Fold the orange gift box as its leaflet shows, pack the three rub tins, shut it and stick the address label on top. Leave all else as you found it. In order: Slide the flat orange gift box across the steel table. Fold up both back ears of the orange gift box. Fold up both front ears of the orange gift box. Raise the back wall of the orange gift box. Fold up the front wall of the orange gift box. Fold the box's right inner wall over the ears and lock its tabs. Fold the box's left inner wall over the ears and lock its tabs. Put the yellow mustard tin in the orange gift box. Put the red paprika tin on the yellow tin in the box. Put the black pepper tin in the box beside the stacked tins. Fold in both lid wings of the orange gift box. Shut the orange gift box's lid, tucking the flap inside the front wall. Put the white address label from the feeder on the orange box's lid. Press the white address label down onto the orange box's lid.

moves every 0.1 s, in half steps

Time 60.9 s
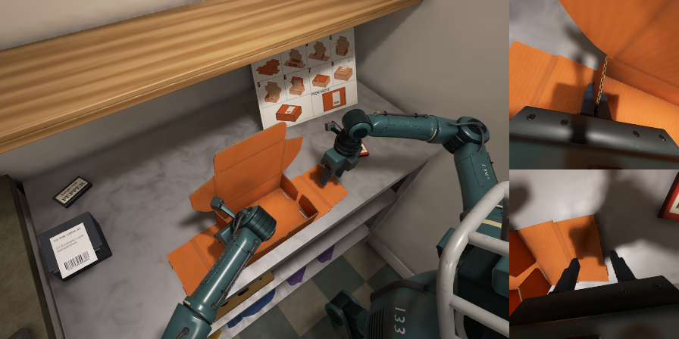C552 R566685385492599494582510557056e645638389 L488688343464586536570500571003e472645258

R494534498
R486516493
R484504489
R484494491
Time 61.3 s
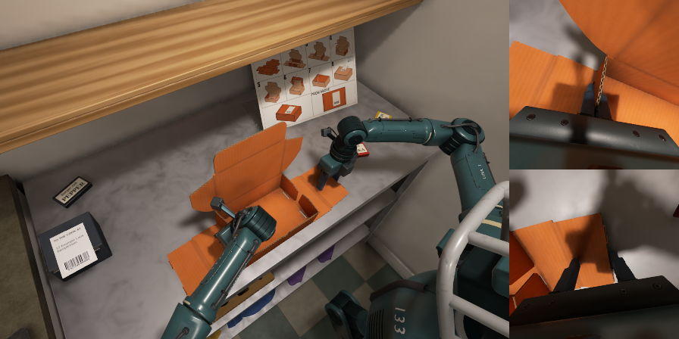C552 R564688383492600494582510557056e643640389 L488688343464586536570500571003e472645258

R486484493
R484470491e486482500
R476458486e478476500
R464454478e464474499
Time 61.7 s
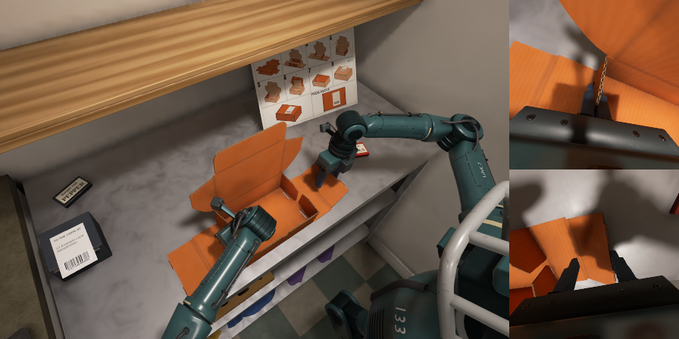C552 R561681381493600495582509557057e640637389 L488688343464586536570500571003e472645258

R453456473e457476499
R448474469500500500500e445482498
R453490470502500497485e446484497
R470508480505500493500
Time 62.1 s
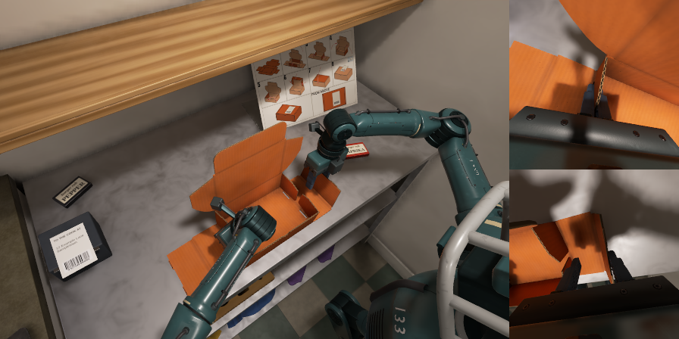C552 R552676375495600496582506557046e629632389 L488688343464586536570500571003e472645258

R489520495505500493476
R502520504503500495500
R509512508502500497478
R513508509502500497500
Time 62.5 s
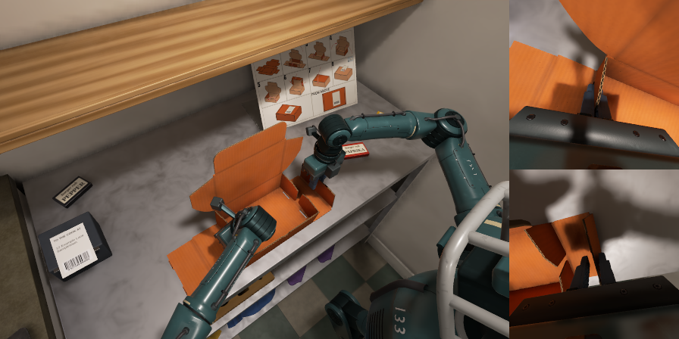C552 R553679376499600499582502557014e627632389 L488688343464586536570500571003e472645258

R513506509501500498482
R510506510501500498500
R507506507
hold
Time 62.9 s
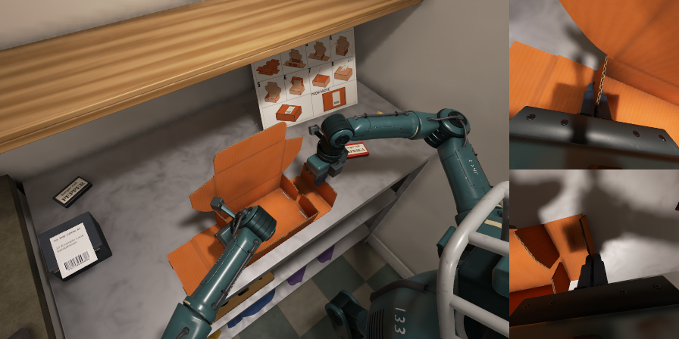C552 R555679377500600500582500557002e629632389 L488688343464586536570500571003e473645258

R501504503498500499500
R499496502
R497484501
R492468497
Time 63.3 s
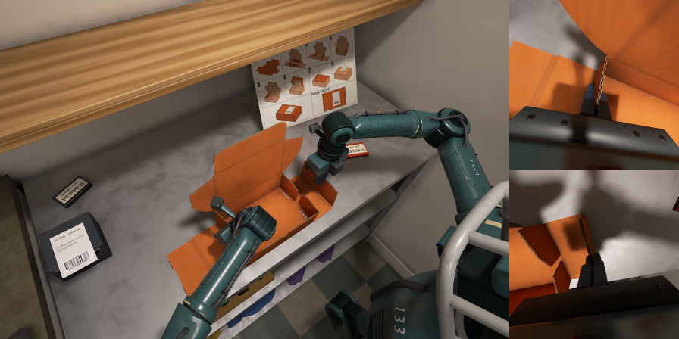C552 R555677377500600500582500557002e629632389 L488688343464586536570500571003e472645258

R486456493
R476448486
R468446480
R457452475
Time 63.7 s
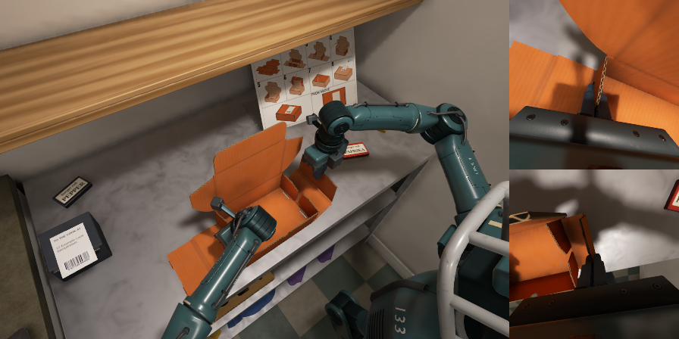C552 R551666374502600501582498557002e623627387 L488688343464586536570500571003e472645258

R450462470e455470484
R447472468e454476483
R450484470498500503510
R465496481498500503509
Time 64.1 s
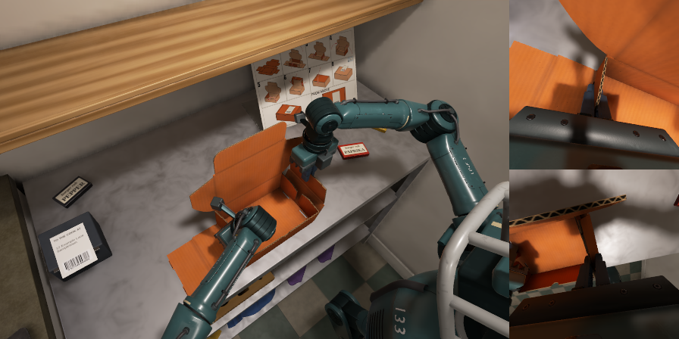C552 R542660368502600501582498557007e613622384 L488688343464586536570500571003e473645258

R483498493498502503516
R504488505
R517478517502500504516
R538472536508500506500
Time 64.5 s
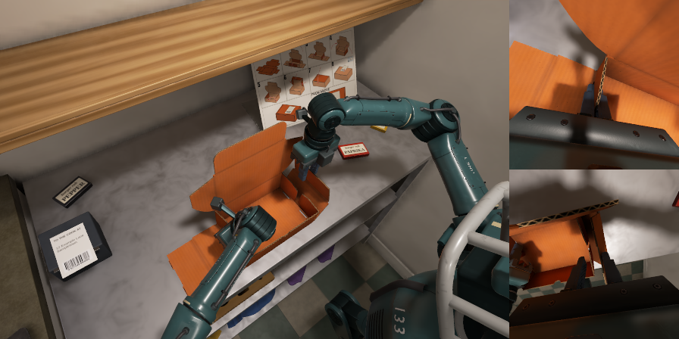C552 R543657370499600502582500557030e614621383 L488688343464586536570500571003e472645258

R555472555513500509500
R565486567516500511500
R570508571520500514500e600516513
R562538565520500514500e595528510
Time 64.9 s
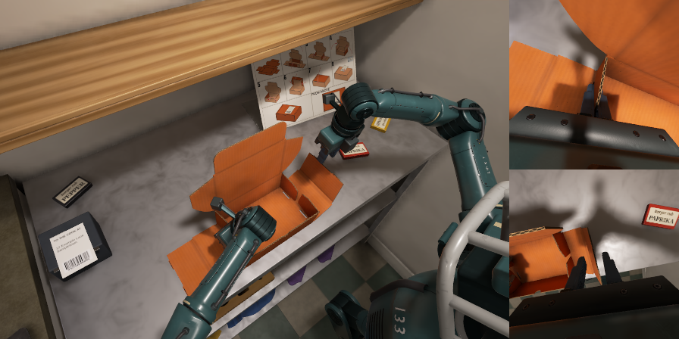C552 R556655382491599513582500557030e631623386 L488688343464586536570500571003e472645258

R547556552516500511500e579534506
R529558532513498506500
R513544516508500503500
R503526507
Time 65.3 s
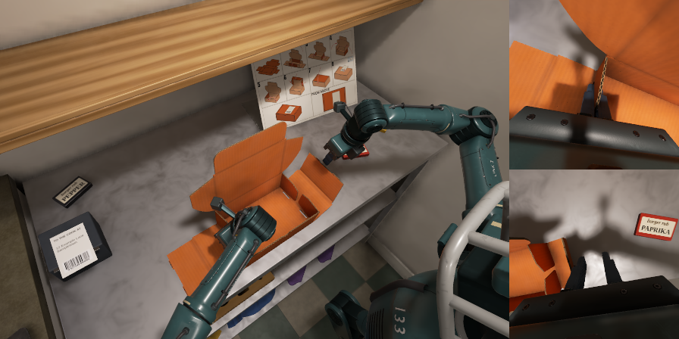C552 R563666389485596523582500557030e644629387 L488688343464586536570500571003e472645258

R501510503500500500500
hold
hold
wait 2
R496502502
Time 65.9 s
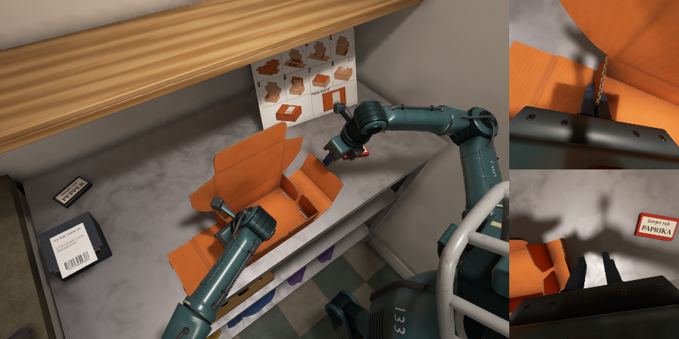C552 R563666389485596523582500557030e644629387 L488688343464586536570500571003e472645258

hold
hold
hold
R489502495 L504522501502500501490
R476504486
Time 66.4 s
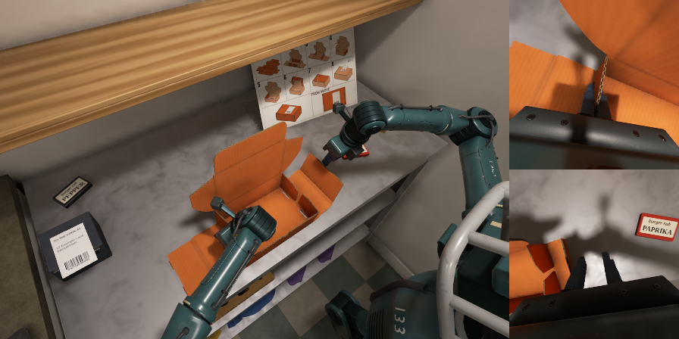C552 R562667389485596523582500557030e643629387 L488688343464586536570500571002e472645258

R461504473
R451502466500500500510
R443496463
R443490463502500501519
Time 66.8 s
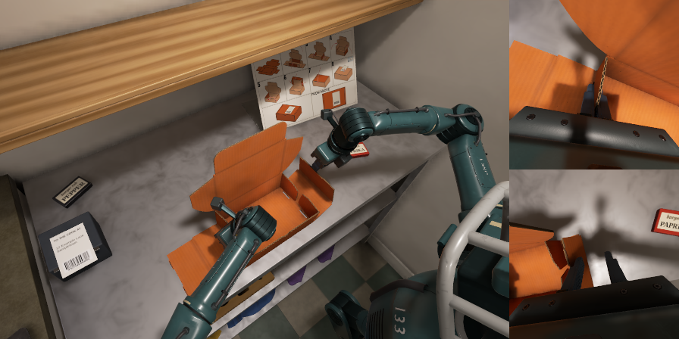C552 R554667383485596523582500557039e632627388 L488688343464586536570500571002e473645258

R446488465503500502500
R450490467504500505519e454478490
R454498471507500507500e461482490
R459506474512500508515
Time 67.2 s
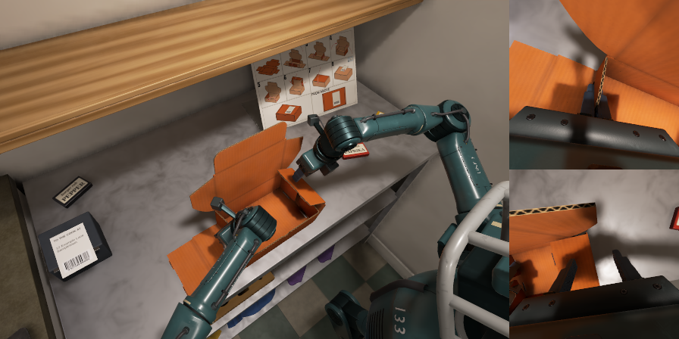C552 R542664375482595526582500557068e622623386 L488688343464586536570500571002e473645258

R464520478513500509500
R469528481515500510496
R477538484513498509500
R482544487510498507484
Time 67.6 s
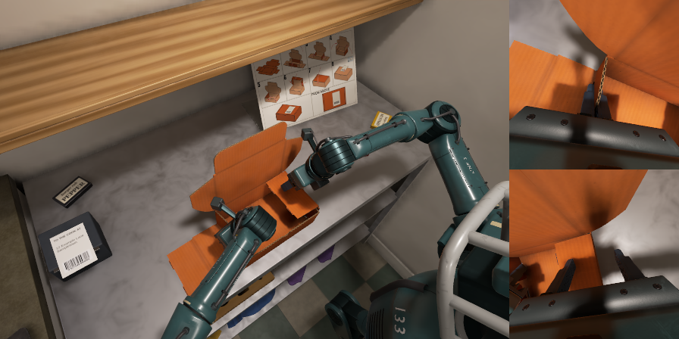C552 R536668371476590535583500556073e616624385 L488688343464586536570500571002e473645258

R488548492505500503500
R492546494503500502483
R493546495
R496542499500500500487
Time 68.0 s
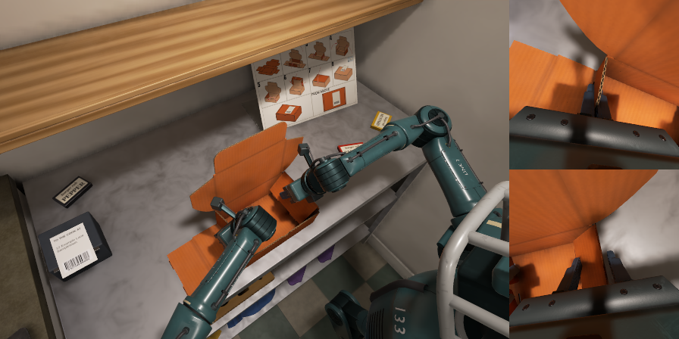C552 R533677369473588539582500557048e613628386 L488688343464586536570500571002e472645258

R499536502498500499500
R501526503498500499495
R504518505501500498500e502502501
R505510506503500499490e503496499
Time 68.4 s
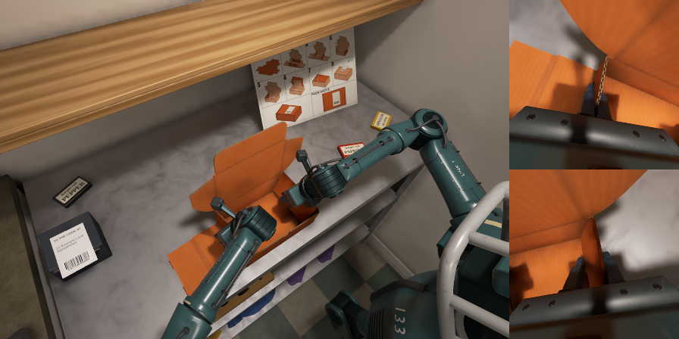C552 R533683369472588539582501557034e612631386 L488688343464586536570500571002e473645258

R507500507506500502488
R505494506507500505490
R505492506508500503500
R503492507506500502496
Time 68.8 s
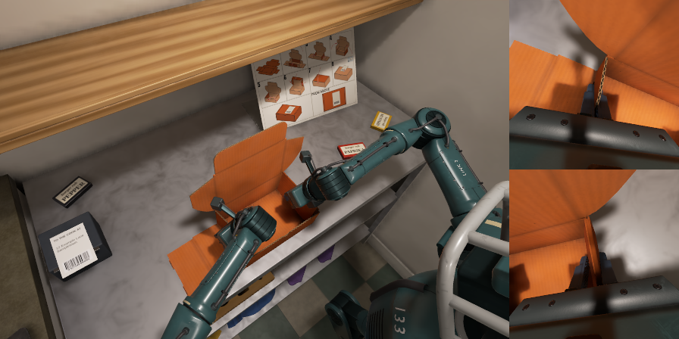C552 R534683370470586542582500557021e614630386 L488688344464586536571499571002e472645258

R501494506
R501496506502502501500
R501496503502502501491
R501496503502500501491
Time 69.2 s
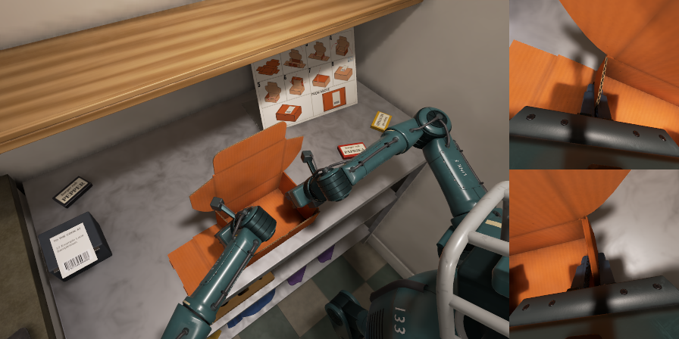C552 R535683370470585543582500557014e614630386 L489688344465586537570499571002e472645258

R497496501500500500493
R497498501500500500494
R496498499500500500495
R496498499502500501495
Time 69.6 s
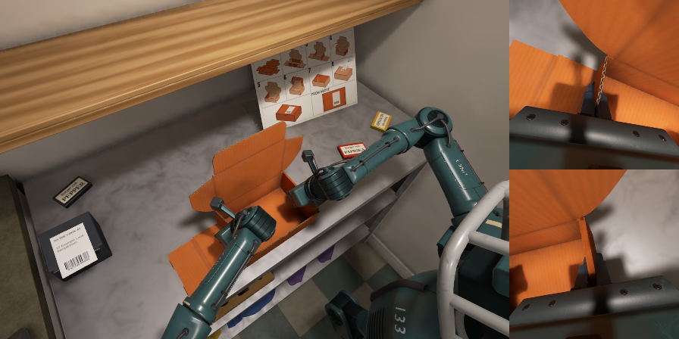C552 R535683370470585543582500557009e615630386 L489688344465586537570499571002e472645257

hold
hold
hold
hold
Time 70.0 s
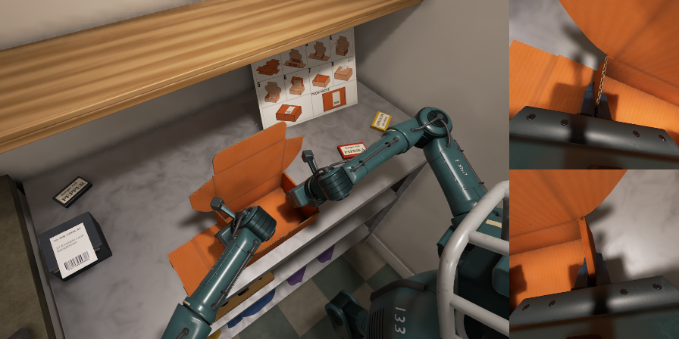C552 R535683371470585544582499557009e615630386 L489688344465586537570499571002e472645257

hold
hold
R494498498499500502510 L501522498494502498508
L501522498489502495500
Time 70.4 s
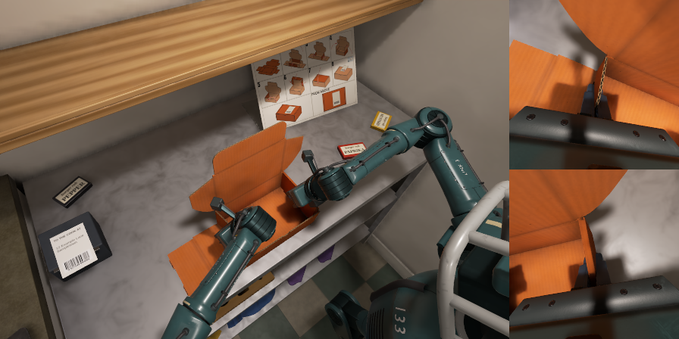C552 R535683370470585543582500557011e615630386 L489688344465586537570499571002e472645257

R496504499 L500518500480500486500
R499514502 L500516500474500477500
R499524502 L500514500479500478500
R499528502501500498497 L500512500487500484500
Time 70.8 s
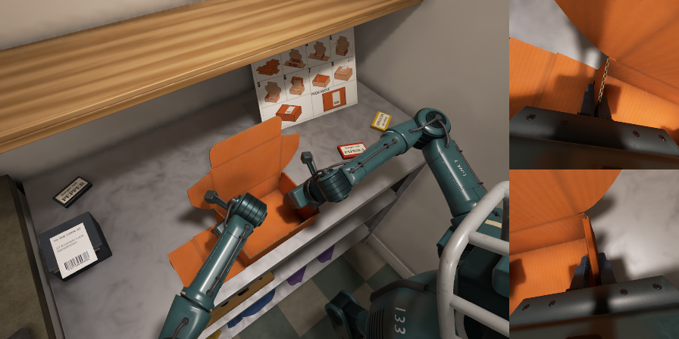C552 R535684370470585543582500557019e614631387 L489688343475594524571501571003e474644261

R500528500
R500530500
R500532500
hold
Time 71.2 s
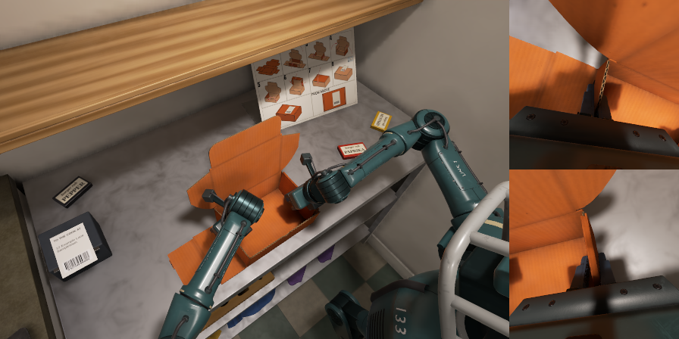C552 R535686370470585543582500557018e614632387 L489689343477595523571500571003e474644262

hold
hold
hold
R499528502
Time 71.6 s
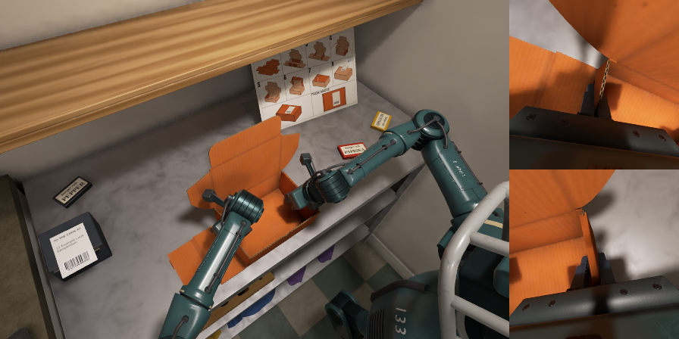C552 R535686370471586542582500557018e614632387 L489689343477595523571500571003e474644262

hold
hold
hold
hold
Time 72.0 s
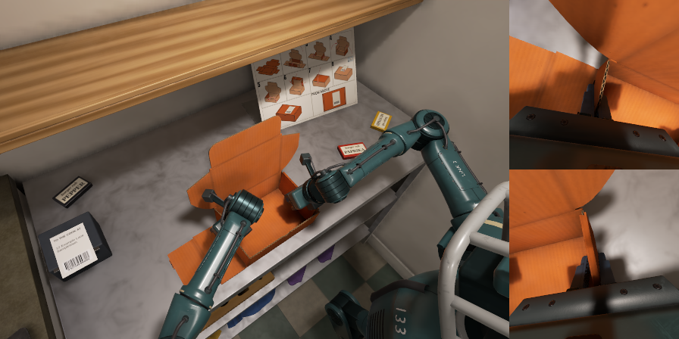C552 R535686370471586542582500557017e614632387 L489689343477595523571500571003e474644262

R499524502
R501518503
R502508504
R504500505
